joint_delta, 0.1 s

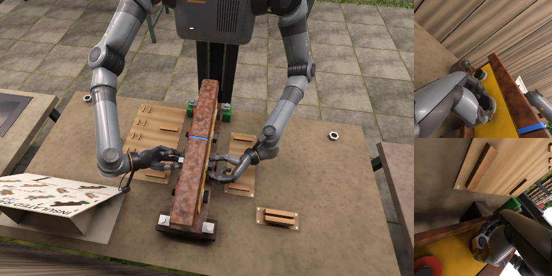R joints 49 35 -49 57 129 -94 139, 552 -57 112, 1 100 0, -82 1 -57, 34, tips 16 21 124, 26 70 124, 6 72 125, -13 42 56. L joints 5 31 -21 98 107 -30 20, 554 61 116, 0 -100 -1, -98 -1 18, 33, tips 18 -21 124, 26 -70 125, 6 -71 125, -14 -43 57. Torso joints 696. Base. Camera 840 87 795, -51 -8 -86, -15 99 0

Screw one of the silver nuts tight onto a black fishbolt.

R481528503560480542473502t500499500i500501500m500502500r500500500 L521548454518463529627503t500501500i500498500m500496500r500500500 B500500500
